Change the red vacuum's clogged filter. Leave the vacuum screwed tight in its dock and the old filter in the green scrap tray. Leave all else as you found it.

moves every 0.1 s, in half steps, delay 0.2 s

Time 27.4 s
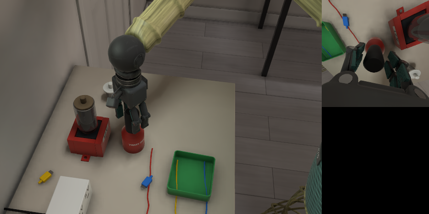C548 R484690412500600500435500576064e565597495

R486420501497508510500
R472424500494516517500
R462440502492522524500
R458456502491524527500
R460470501489526528500
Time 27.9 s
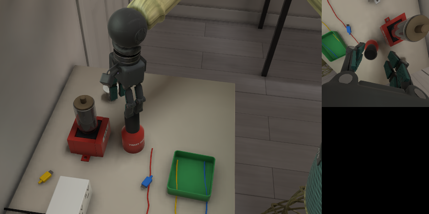C548 R479671412487599497445496583064e572589495

R460476501489526528500
R460476501491524527497
R460474501491524527497
R460476501489524528500
R460478503489524528500
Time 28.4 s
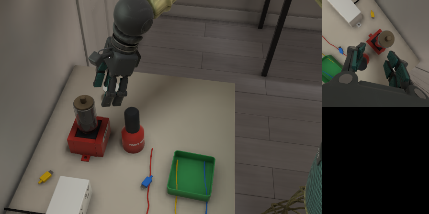C548 R467663412462592493467493594061e576585496

R458476503491526527500
R458474502492526529500
R461476500491524527500
R467480502492520524500
R473482502495516519500
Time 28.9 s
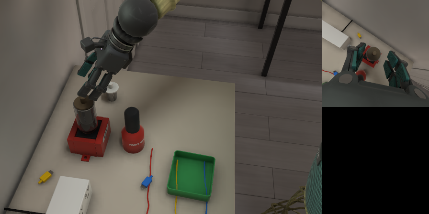C548 R457657413440580497490497599061e577580494

R481488501497512514500
R489494500497508508500
R496498500
hold
hold
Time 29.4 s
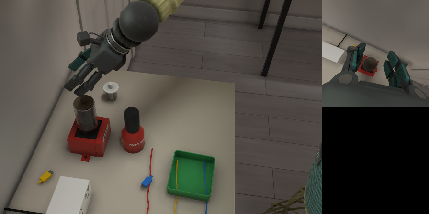C548 R452654413431573500500500600061e577579492

R499516498501500502488
R495534498501500502476
R494548496
R494550496500500500485
R499544496
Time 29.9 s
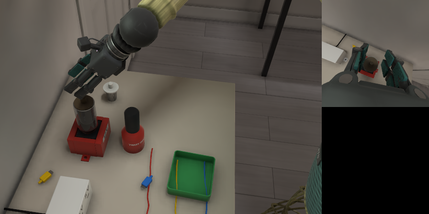C548 R451660413431572500500500600037e574581492

R500534500
R500518500
hold
hold
R500498500500500500468
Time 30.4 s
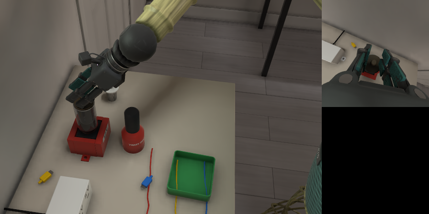C548 R451668412431572500500500600032e572584492

hold
hold
hold
R501498497
R502484499
R500464500
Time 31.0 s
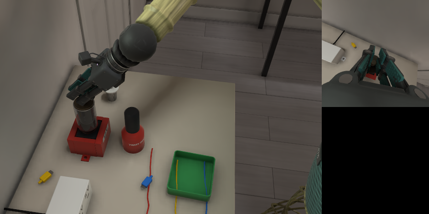C548 R451668412431572500500500600014e572584492

R500444500
R503432497
R516432492
R531438486502504499500
R557454475502508499500
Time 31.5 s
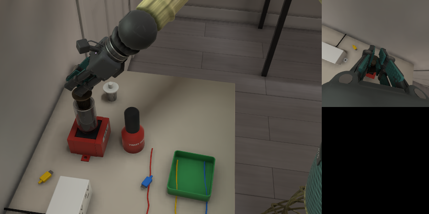C548 R451655412431572500500500600014e577578491

R579470467500510500500
R594486461500510500500
R600496459499512498500e529466491
R600506459499512498500e523470487
R600514459502512499500e520468479
